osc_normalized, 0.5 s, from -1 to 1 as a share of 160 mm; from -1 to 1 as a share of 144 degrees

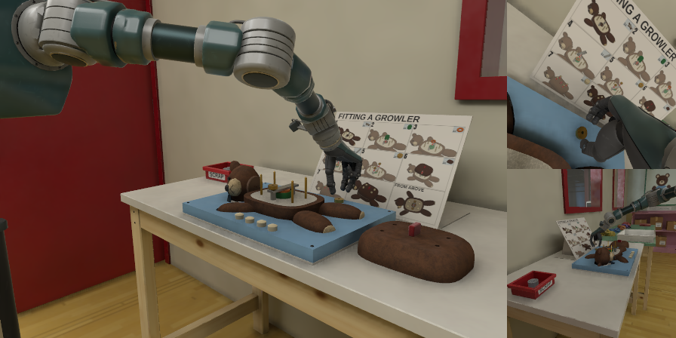R 594 -482 43, -2 0 -100, 92 -38 -2, 35, tips 15 22 124, 24 71 125, 6 72 126, -10 41 66, -21 39 59. Base. Camera -390 -808 308, 84 51 -20, 51 -86 -2

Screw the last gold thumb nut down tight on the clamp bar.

[-0.009, -0.001, -0.151, 0.000, -0.003, 0.001, 0.27, 0.000, 0.000, 0.000, 0.000, 0.000, 0.000, 0.000, 0.000, 0.000, 0.000, 0.000, 0.000, 0.000, 0.000, 0.000, 0.000, 0.000, 0.000]
